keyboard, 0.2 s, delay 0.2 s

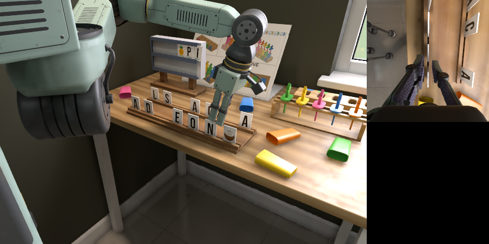R 94 333 644, -21 97 15, 60 0 80, 17. Camera 426, -1 48 88, 100 2 0

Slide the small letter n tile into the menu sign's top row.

> f15
